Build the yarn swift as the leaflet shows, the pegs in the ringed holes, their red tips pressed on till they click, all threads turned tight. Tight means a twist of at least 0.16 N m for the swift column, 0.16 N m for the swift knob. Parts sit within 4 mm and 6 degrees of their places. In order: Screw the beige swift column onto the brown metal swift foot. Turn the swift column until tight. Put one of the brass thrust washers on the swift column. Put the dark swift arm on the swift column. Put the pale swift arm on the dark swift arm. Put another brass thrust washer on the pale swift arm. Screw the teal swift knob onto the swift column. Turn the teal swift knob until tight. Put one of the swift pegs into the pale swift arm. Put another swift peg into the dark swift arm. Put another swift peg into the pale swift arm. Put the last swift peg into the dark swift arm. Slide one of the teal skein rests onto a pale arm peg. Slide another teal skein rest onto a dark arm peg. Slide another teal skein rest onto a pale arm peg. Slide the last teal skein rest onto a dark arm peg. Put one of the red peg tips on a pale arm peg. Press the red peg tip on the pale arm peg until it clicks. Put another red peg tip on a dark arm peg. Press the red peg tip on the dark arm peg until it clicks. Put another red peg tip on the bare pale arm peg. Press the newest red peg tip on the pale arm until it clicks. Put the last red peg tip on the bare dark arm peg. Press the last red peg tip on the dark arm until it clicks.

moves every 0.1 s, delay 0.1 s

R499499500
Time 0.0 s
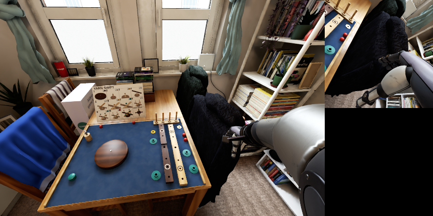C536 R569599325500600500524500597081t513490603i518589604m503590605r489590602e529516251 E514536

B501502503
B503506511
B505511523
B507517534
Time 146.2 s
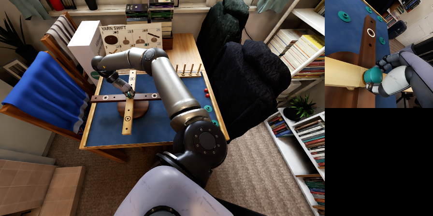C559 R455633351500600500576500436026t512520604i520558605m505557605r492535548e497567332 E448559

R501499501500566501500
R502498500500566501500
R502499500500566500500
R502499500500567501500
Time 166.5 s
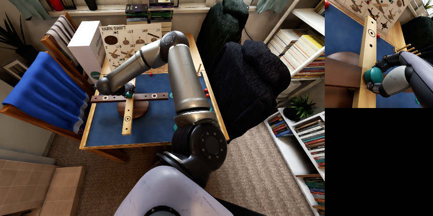C559 R455634351499600501547500588024t511521604i521557605m504557605r492536547e510554334 E448559

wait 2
R500499499500502500500
R499499499500504500500
R499499499500508500500
R499499499500510500500
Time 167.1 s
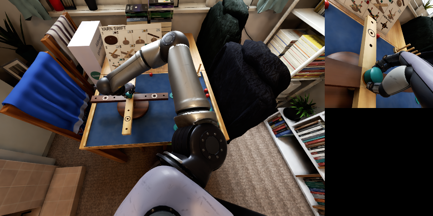C559 R455634351500600500549500587024t511521604i521557605m504557605r492536547e510555334 E448559

R500499499500511500500
R500499499500509500500
Rt510525491i496485495
hold
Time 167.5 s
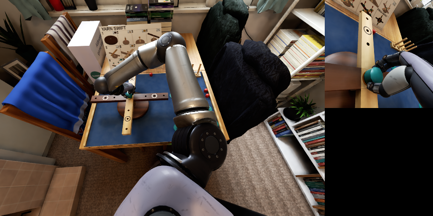C559 R455634351500600501559500581024t510521604i521557605m505557605r492536547e508555334 E448559

hold
R500499499500502500500
R500499499500504500500
R500499499500508500500
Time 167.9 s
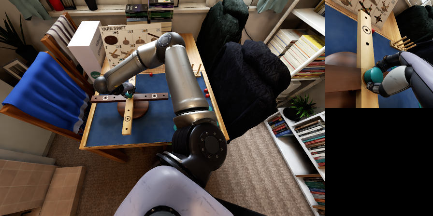C559 R455634351499600501560500580024t510521604i520558605m504557605r492536547e507555334 E448559

R500499499500511500500
R500499499500512500500
R500499499500510500500
hold
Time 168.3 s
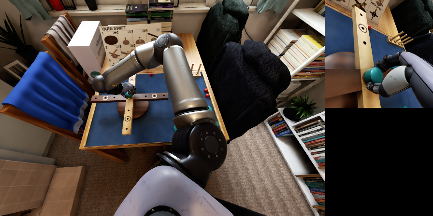C559 R455634351499600501570500571024t510521604i520558605m504557605r492536547e505556333 E448559

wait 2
R500498499t506513497i499492498m500494498
Rt501500500i500499500m500499500
R500497499t500499500i500502500m500502500
R500494499t500498500i500503500m500503500
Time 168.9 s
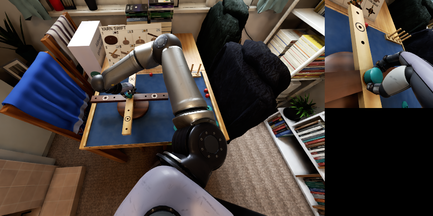C559 R455634351500600500571500570027t509519604i520559605m505558605r492536547e505556333 E448559

R499483499500500500500t501497500i500504500m500504500
R502471501500499500500t501492500i500508500m500508500r500499502
R513464509500498500500t503490500i500509500m500510500r500499504
R527466519t502493500i500506500m500506500r500498505
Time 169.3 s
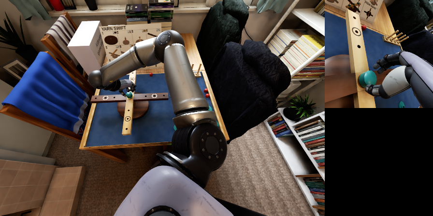C559 R456625352499600501571500571042t510512604i520566606m505566605r492535549e509552333 E448559

R542479532500497500500t502498500r500499505
R552493540500497500500m501500500r500499505
R557502544500496499500e558514502
R558505545500496499500e556520499
